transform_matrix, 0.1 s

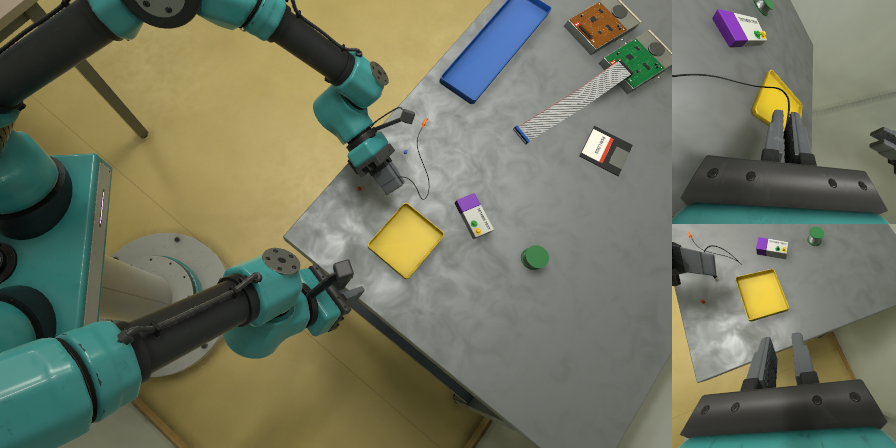R 678 -109 160, 71 27 -65, 52 -82 23, 22. L 787 110 74, 54 -77 -33, -44 -59 67, 7. Camera 648 -202 893, 2 27 -96, 100 -6 1
right matrix: 0.474 0.523 0.709 0.678 0.501 -0.822 0.272 -0.109 0.725 0.226 -0.651 0.160; gripper: 0.022
left matrix: 0.715 -0.440 0.543 0.787 0.221 -0.595 -0.773 0.110 0.663 0.673 -0.328 0.074; gripper: 0.007

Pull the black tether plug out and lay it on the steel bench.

right matrix: 0.452 0.623 0.639 0.696 0.519 -0.766 0.379 -0.075 0.725 0.160 -0.669 0.144
left matrix: 0.763 -0.352 0.541 0.788 0.319 -0.524 -0.790 0.111 0.562 0.776 -0.288 0.076; gripper: 0.000
